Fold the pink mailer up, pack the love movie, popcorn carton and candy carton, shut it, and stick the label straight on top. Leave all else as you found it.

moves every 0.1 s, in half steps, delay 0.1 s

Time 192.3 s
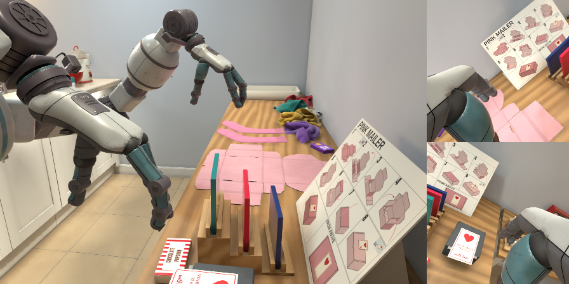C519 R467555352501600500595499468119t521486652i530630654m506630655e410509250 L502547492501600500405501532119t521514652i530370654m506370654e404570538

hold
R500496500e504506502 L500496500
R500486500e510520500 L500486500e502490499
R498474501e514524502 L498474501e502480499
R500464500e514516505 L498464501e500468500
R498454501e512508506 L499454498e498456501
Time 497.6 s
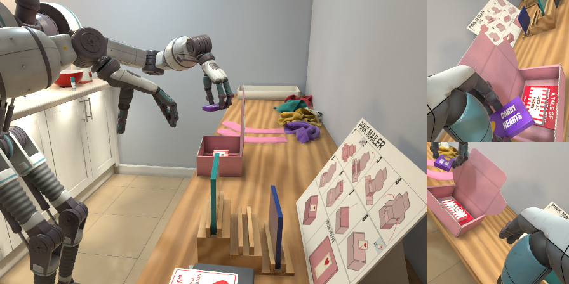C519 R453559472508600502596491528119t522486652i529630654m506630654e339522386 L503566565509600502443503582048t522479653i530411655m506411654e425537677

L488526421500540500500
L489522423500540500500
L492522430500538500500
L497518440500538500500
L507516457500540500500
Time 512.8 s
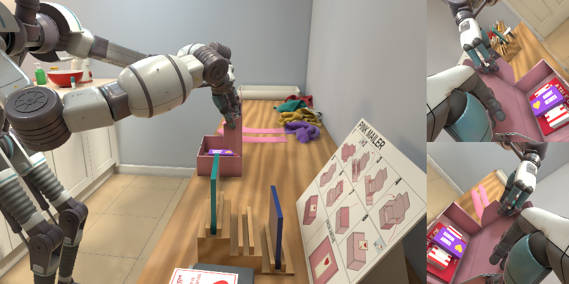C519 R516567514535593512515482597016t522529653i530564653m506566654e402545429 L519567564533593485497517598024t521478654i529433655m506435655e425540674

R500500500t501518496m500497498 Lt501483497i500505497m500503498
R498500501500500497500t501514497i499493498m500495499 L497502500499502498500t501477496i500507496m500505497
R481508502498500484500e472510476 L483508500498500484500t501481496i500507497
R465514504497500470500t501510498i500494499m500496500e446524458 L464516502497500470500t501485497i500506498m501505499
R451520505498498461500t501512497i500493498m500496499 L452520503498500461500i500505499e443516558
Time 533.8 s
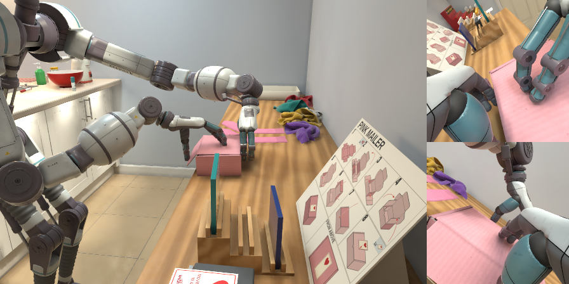C519 R492602534546589505588454509119t522482650i530630653m506632654e361600455 L530603535500600500500500600071t521488653i530397655m505396654e444545626

Rt500506502m500497500
Rt500506502
Rt500507502 Li501500500
R502502499499500498500t499508503
Rt499508503m501497501
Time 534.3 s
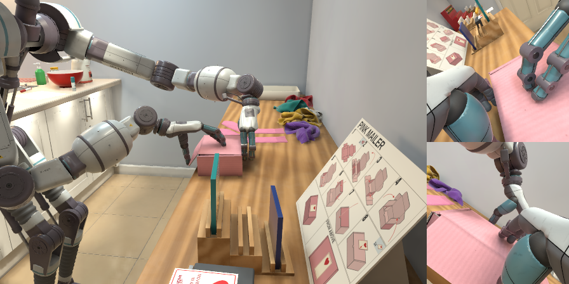C519 R492603534551586506586449509119t522483651i530631653m506631654e358601455 L530603535500600500500500600071t521488653i529396655m505396654e444545626

Rt499509503i500499501m501496501 Lt501499500
hold
Rt499509502i500498501
hold
R507498500t499510503i500495502m500495501 Li501500500
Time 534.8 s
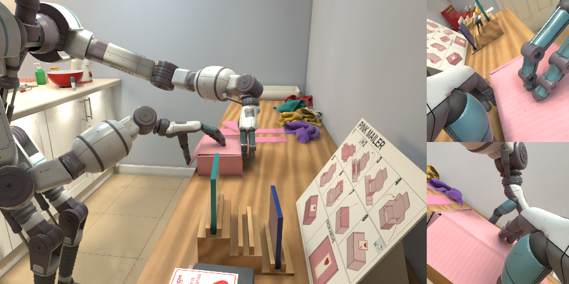C519 R492603534551586505585449509119t522485651i530630653m506631654e358601455 L530603535500600500499500600071t521487653i529396655m505396654e444545626

R513490498500500500500t499508503m500496501 Lt501500500
R518484497500500503500
R519480498499500506500i500499500m500499500
R518480497499500506500
R516476495499500506500 Lt502500500
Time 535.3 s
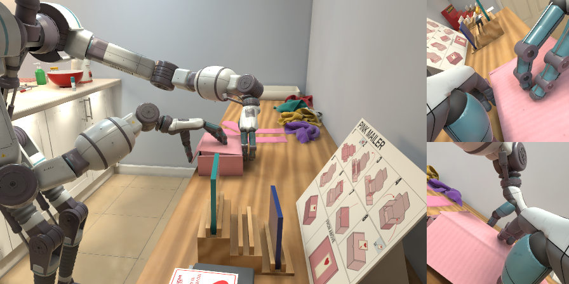C519 R495600534549587506586451509119t522485652i530623656m506628655e362600455 L530604535500600501499499600071t520487653i529396655m505396654e444545626

R514474495499500508500 Li502501500
R513470498498500511500
R513468498497500512500t499508502m500499500 Lt502501500
R512468499498500511500t499510503i500499500m500496500
R513466498498500511500t499511503i500499500m500495500
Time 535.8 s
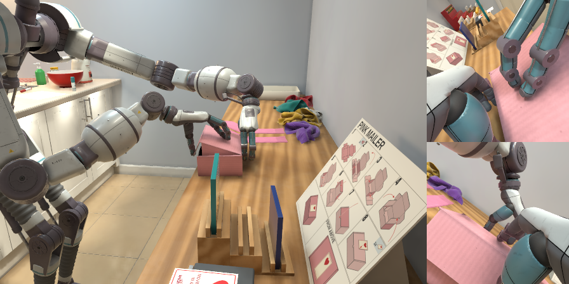C519 R497594534541591504591459510114t523490653i530620656m506627655e371596455 L530603535500600501499499600071t522488653i530397654m505396654e444545626

R513466498498500511500t499511503i500499500
R516468498499500508500t499510502m500498500
R518480497t499509502i500502499m500498500
R520490497500500503500t499508501i500502499
R525496496500500507500t499508501i500502499m500498500e530482503
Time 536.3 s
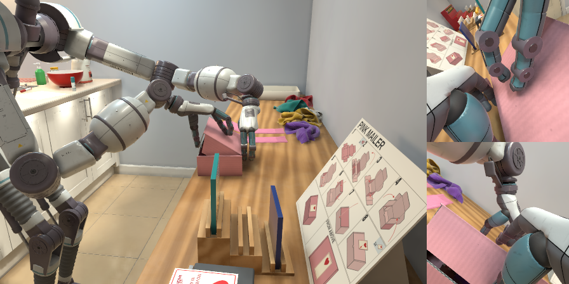C519 R500589533535594504593465510099t522498655i530612658m506622655e378592457 L530604535500600501499499600071t522488653i530397654m505396654e444545626

R523494497499500508500t499508501i500503499m500498500
R516496498499500506500t499509501i500502499m500497500
Rt499509501i500502498 Li500500501
Rt499509501i500502498m500498500
Rt499509500i500500498m500498500 Lt500500501
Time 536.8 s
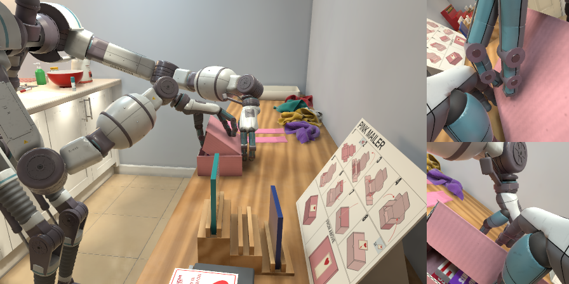C519 R503588533531595503595469510089t522505656i530610657m506619655e382590457 L530604535500600501499499600071t522488653i530396655m505396654e444545626

Rt500510500i500498499m500497500
R500500500t500510500i500496500m500496500 L500500500500500500500i500500499
Rt500510499i500495500m500495500 Lt500499500
Rt500510499i500494500m500495500
Rt500510498i500492499m500495499
